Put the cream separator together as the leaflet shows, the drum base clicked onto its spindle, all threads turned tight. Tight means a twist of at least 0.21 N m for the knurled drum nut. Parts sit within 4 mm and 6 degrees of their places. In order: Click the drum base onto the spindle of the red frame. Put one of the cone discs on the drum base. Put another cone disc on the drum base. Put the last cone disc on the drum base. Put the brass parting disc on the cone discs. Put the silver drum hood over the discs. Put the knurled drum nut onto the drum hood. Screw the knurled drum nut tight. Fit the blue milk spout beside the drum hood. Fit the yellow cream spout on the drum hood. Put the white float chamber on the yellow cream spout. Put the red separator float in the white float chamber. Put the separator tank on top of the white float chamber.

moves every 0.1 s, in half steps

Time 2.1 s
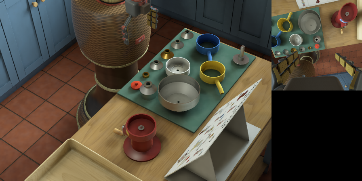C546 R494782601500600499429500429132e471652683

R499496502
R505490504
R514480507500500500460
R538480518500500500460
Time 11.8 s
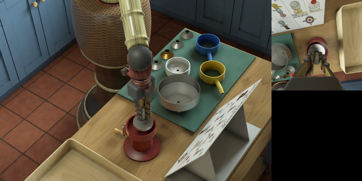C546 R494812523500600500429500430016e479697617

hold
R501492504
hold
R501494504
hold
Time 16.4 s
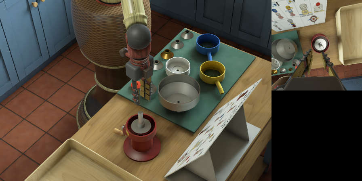C546 R494796534500600499429499430036e478682629

R518476609
R519492611
R519508613
R519520613
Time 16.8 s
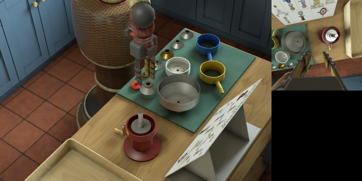C546 R498794557500600499429499430044e479670645

R519528611
R518530609
R517536606
R517540606
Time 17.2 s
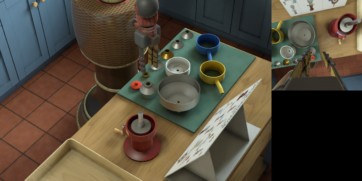C546 R502801580500600499429499430044e479664657

R518544604
R518546602
R516548602
R515552599e516502514
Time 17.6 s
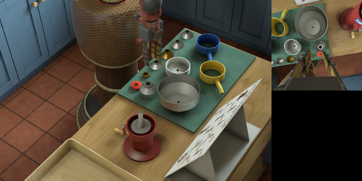C546 R506812601499600500429499430044e481663664

R514554597e520506509
R515558595e524510504
R515562595e527518501
R514562590e531522496
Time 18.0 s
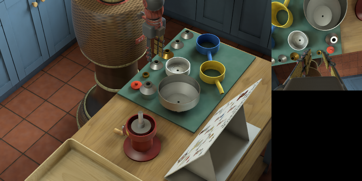C546 R510825621499600500429499430044e486664667

R512564585e536526489
R511566576
R508560560
R505544540
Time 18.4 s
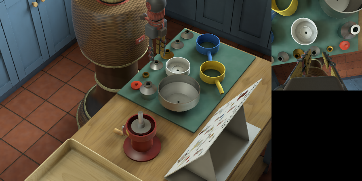C546 R512839637499600500429500430044e494671664

R501526522
hold
hold
hold
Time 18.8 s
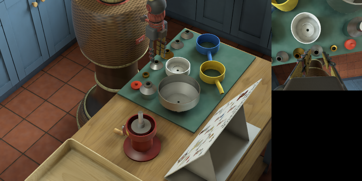C546 R513842639500600500429500430044e496673663

hold
R500498500
R498498499
R498498499
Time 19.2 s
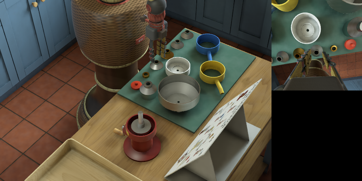C546 R513843639500600500429500430044e496673663

hold
hold
R497512503
R497524508
R497530508498500499500
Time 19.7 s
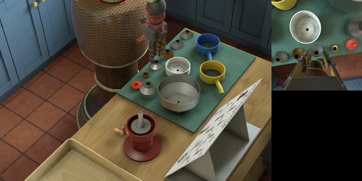C546 R513845640500600500429500430044e497675661

R499526504498500499478
R497518501
hold
hold
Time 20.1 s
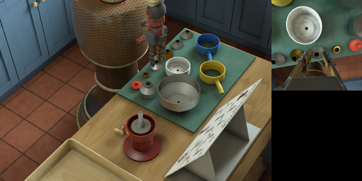C546 R513850640500600500429500430042e500679658

hold
R499498502
hold
hold
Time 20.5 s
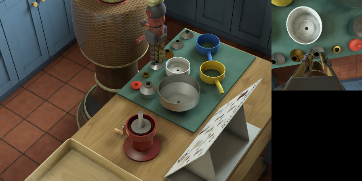C546 R513850640500600500429500430026e500679659

hold
R497480501
R498458499
R498430493
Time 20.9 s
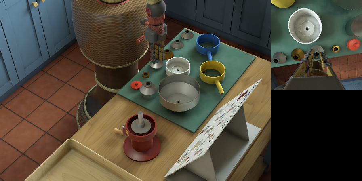C546 R513846640500600499429500430026e498675661

R495412483
R493404466
R489404449
R488410434
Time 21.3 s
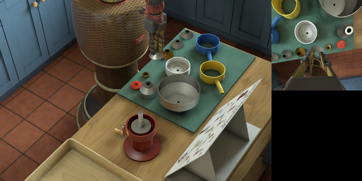C546 R511827634501600499429500430026e487663672

R487418423
R484426415
R483432411
R482438408
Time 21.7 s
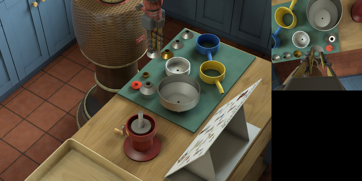C546 R509811617501600500429500430026e481659673

R481444406
R482448402500500500500
R482452402
R481458400
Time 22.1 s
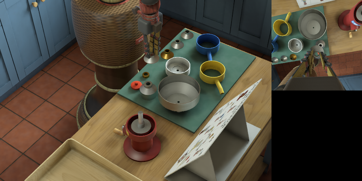C546 R505800596501600501429501430026e479659667

R481462400
R482466398
R482468396
R480474395
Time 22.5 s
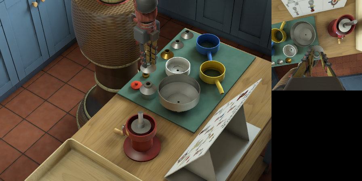C546 R501794574500600501429501430026e478663656

R480480395
R482486398
R482490396
R482498396
